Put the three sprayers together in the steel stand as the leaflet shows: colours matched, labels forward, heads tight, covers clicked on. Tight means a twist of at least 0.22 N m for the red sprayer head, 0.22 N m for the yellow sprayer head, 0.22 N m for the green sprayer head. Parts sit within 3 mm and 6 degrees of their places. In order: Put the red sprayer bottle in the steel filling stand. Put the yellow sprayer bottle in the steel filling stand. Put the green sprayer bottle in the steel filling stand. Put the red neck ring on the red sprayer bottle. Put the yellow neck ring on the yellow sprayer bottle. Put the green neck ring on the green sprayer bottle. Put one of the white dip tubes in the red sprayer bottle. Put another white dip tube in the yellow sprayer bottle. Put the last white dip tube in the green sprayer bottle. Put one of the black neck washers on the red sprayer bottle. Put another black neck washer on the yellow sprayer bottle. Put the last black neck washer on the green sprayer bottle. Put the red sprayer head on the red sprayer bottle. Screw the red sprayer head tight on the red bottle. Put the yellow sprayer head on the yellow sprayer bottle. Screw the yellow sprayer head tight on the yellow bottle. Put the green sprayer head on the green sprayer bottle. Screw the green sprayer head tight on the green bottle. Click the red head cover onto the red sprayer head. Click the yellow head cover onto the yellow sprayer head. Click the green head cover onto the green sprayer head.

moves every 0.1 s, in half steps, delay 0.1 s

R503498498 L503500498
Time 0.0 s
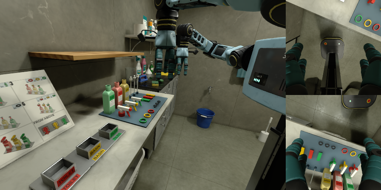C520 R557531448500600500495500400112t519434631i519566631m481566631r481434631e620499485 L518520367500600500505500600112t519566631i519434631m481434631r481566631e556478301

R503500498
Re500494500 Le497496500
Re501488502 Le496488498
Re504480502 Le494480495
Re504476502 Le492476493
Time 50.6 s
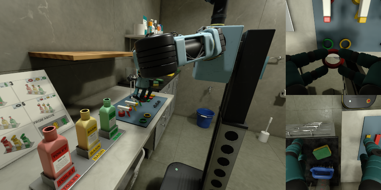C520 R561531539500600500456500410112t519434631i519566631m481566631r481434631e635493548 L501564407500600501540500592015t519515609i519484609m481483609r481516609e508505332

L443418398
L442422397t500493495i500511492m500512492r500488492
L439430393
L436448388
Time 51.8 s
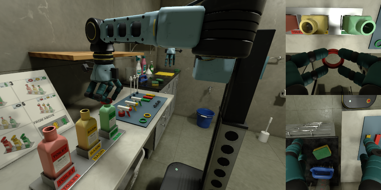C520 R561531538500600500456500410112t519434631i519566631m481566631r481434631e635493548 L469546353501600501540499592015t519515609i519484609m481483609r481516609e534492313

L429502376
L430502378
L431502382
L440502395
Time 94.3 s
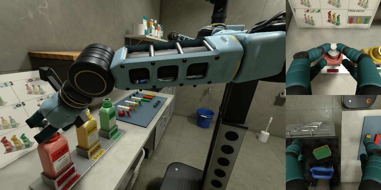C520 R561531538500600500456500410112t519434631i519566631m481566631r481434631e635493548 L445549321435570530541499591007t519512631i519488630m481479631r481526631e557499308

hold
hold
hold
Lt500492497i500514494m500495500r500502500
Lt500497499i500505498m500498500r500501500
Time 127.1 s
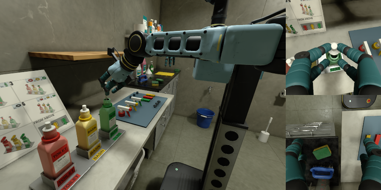C520 R561531538500600500456500410112t519434631i519566631m481566631r481434631e634493548 L468540373442572538556501583008t519513631i519489631m481485631r481517631e563497308

L504552499e491498501
Re500496500 L504538499e493500500
L504526499
hold
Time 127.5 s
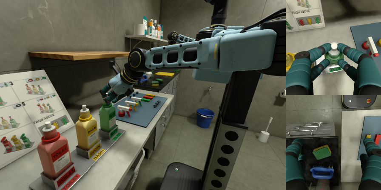C520 R561531538500600500456500410112t519434631i519566631m481566631r481434631e634493548 L468549373442572538556501583008t519513631i519489631m481485631r481517631e562497308

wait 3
Lt500497499i500505498m500497500r500503500
Lt500501500i500501500m500499500r500499500
Lt500502500i500498500m500498500r500502500
Lt500504500i500496500m500497500r500504500
Lt500505500i500495500r500504500
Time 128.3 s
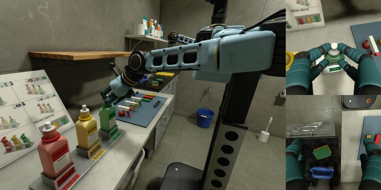C520 R561531538500600500456500410112t519434631i519566631m481566631r481434631e634493548 L469551373442572538556501583010t519515631i519489631m481483631r481518631e562497308

Lt500504500m500498500r500501500
Lt500503500i500493500m500499500
Lm500499500
Lt500501500
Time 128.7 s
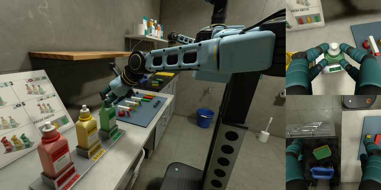C520 R561531538500600500456500410112t519434631i519566631m481566631r481434631e634493548 L468551373442572538556501583020t519519631i519484631m481481631r481520631e562497308

hold
Lr500501500
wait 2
L503472498t500505500i500495500m500494500r500505500
L502446499500498500500
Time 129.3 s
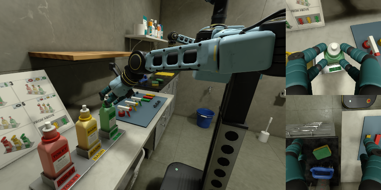C520 R561531538500600500456500410112t519434631i519566631m481566631r481434631e634493548 L468550373442572538556501583025t519520631i519479631m481480631r481521631e562497308

L493424515500492497500
L482420540502486493500t500502500
L474438573503476488500
L474464596504466482500
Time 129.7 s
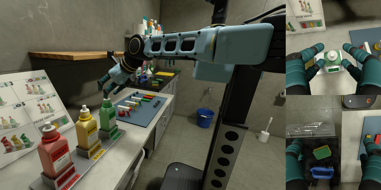C520 R561531538500600500456500410112t519434631i519566631m481566631r481434631e634493548 L467539376442573536552499585035t519525631i519475631m481474631r481525631e560496308

L483490609506460481500
L496508610507458480500
L515524605507456480500
L530534599507456480500
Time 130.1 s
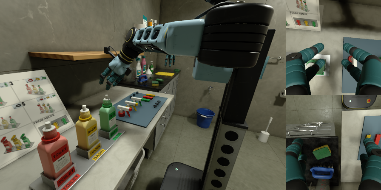C520 R560531539500600500456500410112t519434631i519566631m481566631r481434631e634493548 L464538393444579526532492594035t519526631i519474631m481474631r481525631e537495312

L545540596507456480500
L556544593507456480500e386502581
L568546589507456480500e393502591
L579546584507458480500
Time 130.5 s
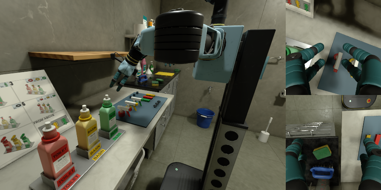C520 R561531538500600500456500410112t519434631i519566631m481566631r481434631e635493548 L471545408449584516507486599035t519526631i519474631m481474631r481525631e517496323

L591546580507458480500
L602544574506458478500
L609544571506460478500
L614542565505462479500
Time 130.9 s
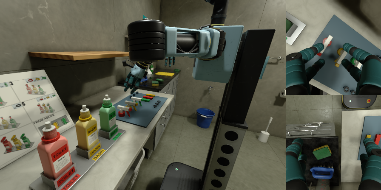C520 R561531539500600500456500410112t519434631i519566631m481566631r481434631e635493548 L485552421456589508481483597035t519526631i519474631m481474631r481525631e502497339

L620540559506464481500
L620538556506464481500e466534619
L607540561506462481500
L588542569507460480500
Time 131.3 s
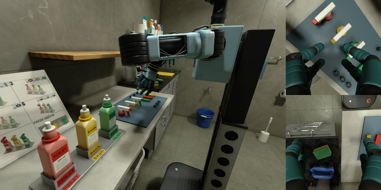C520 R561531539500600500456500410112t519434631i519566631m481566631r481434631e635493548 L505559431465594502460483590035t519526631i519474631m481474631r481525631e494502358

L571544580507458480500
L563546586508458477500
L558548586508458477500
L557548587508458477500
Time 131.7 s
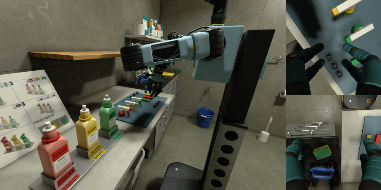C520 R561531539500600500456500410112t519434631i519566631m481566631r481434631e635493548 L517567445476597498438486578035t519526631i519474631m481474631r481525631e493510377

L555546586509458479500
L554546587509458479500
L554546587509458479500
L553546585509458479500
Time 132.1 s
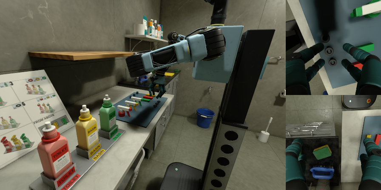C520 R561531539500600500456500410112t519434631i519566631m481566631r481434631e635493548 L526575459488599497420493560035t519526631i519474631m481474631r481525631e496518391

L547540575509464481500
L538532559507470485500
L523520535506480491500
L512510516
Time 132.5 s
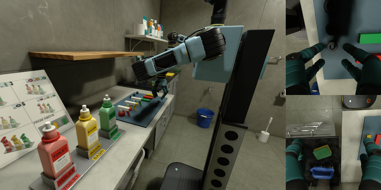C520 R561531539500600500456500410112t519434631i519566631m481566631r481434631e635493548 L534581471499600498410500543035t519526631i519474631m481474631r481525631e502524401

hold
hold
hold
hold
hold
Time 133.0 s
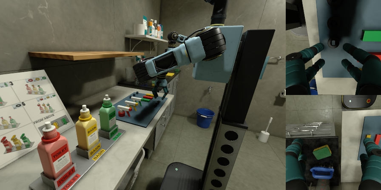C520 R561531539500600500456500410112t519434631i519566631m481566631r481434631e635493548 L534582473500600500408500540035t519526631i519474631m481474631r481525631e504526403

hold
L499500496
hold
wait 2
L500514500
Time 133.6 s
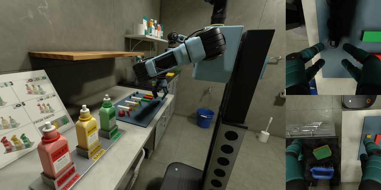C520 R561531539500600500456500410112t519434631i519566631m481566631r481434631e635493548 L534582472500600500408500540035t519526631i519474631m481474631r481525631e504526402

L500530500
L501538502
L503536500
L502524499
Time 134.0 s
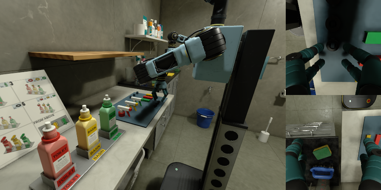C520 R561531539500600500456500410112t519434631i519566631m481566631r481434631e635493548 L534586473500600500408500540035t519526631i519474631m481474631r481525631e504527403

hold
hold
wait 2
Lt500495500i500505500m500504500r500496500
hold
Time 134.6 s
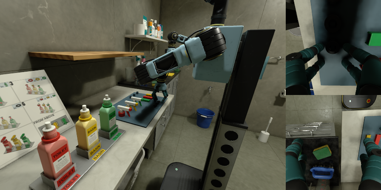C520 R561531539500600500456500410112t519434631i519566631m481566631r481434631e635493548 L534589473500600500408500540035t519526631i519474631m481474631r481525631e505528403

Lt500495500i500505500m500504500
Lt500495500i500505500m500504500r500496500
Lt500495500i500505500m500504500r500496500
Lt500495500i500506500m500504500
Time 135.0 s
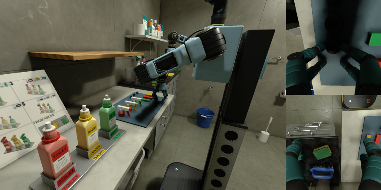C520 R561531539500600500456500410112t519434631i519566631m481566631r481434631e635493548 L534589473500600500408500540026t519520631i519478631m481478631r481521631e505528403

Lt500501500i500501499m500504500r500496500
Li500501499m500504500r500496500
Lm500504500
Lm500504501r500496501
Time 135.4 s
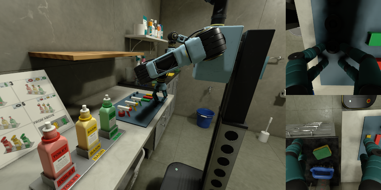C520 R561531539500600500456500410112t519434631i519566631m481566631r481434631e635493548 L534589473500600500408500540025t519519631i519478631m481483631r481517631e505528403

Lm500504501r500496501
Lm500504500r500496500
Lm500506500r500495500
Lm500506500r500494500
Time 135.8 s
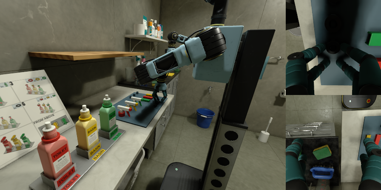C520 R561531539500600500456500410112t519434631i519566631m481566631r481434631e635493548 L534589473500600500408500540025t519520631i519479631m481486632r481513631e505528402

Lm500506500
Lm500507499r500495500
Lt500498499i500502499m500504498r500498499
Lt500495498i500507498m500508496r500494497
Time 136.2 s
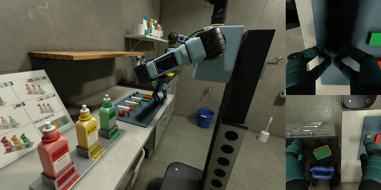C520 R561531539500600500456500410112t519434631i519566631m481566631r481434631e635493548 L535589473500600500409500540025t519520631i519479631m481490632r481507631e505528402

Lt500492497i500512496m500511494r500490494
Lt500492498i500514496m500512494r500489494
hold
hold
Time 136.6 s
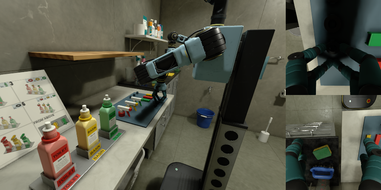C520 R561531539500600500456500410112t519434631i519566631m481566631r481434631e635493548 L534589473500600500408500540022t519518630i519480631m481493630r481505630e505528402

Li500512496
Lt500492497
hold
hold
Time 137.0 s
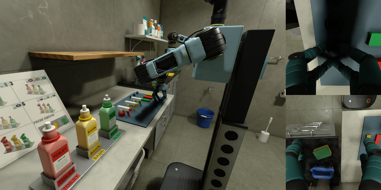C520 R561531539500600500456500410112t519434631i519566631m481566631r481434631e635493548 L534589473500600500408500540021t519518631i519481631m481493630r481505630e505528402

hold
hold
L500484497
L498456494
L487434475
